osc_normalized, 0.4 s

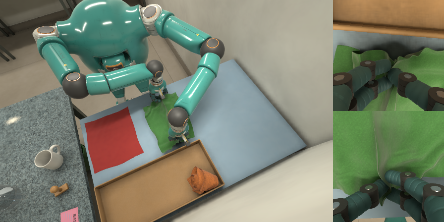R 332 175 54, 1 -2 -100, 18 -98 2, 0, tips 0 -8 145, 12 4 147, -12 3 146. L 567 216 54, 0 3 -100, 19 -98 -3, 0, tips 0 8 145, 12 -5 146, -12 -2 147. Base. Camera 804 137 833, -44 7 -89, 25 97 -5

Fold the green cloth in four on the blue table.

[-0.066, -0.059, 0.395, 0.020, 0.004, 0.040, 1.00, 0.000, 0.000, 0.000, 0.000, 0.000, 0.000, 0.000, 0.000, 0.000, -0.084, 0.030, 0.390, -0.019, -0.004, 0.041, 1.00, 0.000, 0.000, 0.000, 0.000, 0.000, 0.000, 0.000, 0.000, 0.000, 0.000, 0.000, 0.000]
